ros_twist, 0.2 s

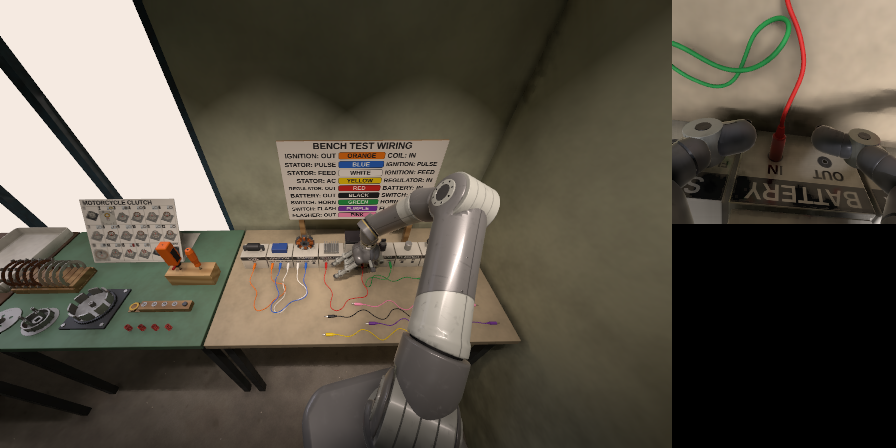R 621 -124 43, 11 1 -99, 10 100 2, 42, tips 0 -34 159, 30 122 159, 0 32 160, -30 123 158. Base. Camera 21 137 906, 71 -17 -68, -23 -97 0

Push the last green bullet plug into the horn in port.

twist: {linear: {x: -0.022, y: 0.004, z: 0.043}, angular: {x: 0.00, y: 0.00, z: 0.00}}
gripper: {position: 0.041}
thumb: {thumb_x: 0.000, thumb_y: 0.006, thumb_z: -0.004}
index: {index_x: 0.000, index_y: 0.000, index_z: 0.000}
middle: {middle_x: 0.000, middle_y: -0.006, middle_z: 0.000}
ring: {ring_x: 0.000, ring_y: 0.000, ring_z: 0.000}
cmd_vel: {linear: {x: 0.000, y: 0.000}, angular: {z: 0.00}}
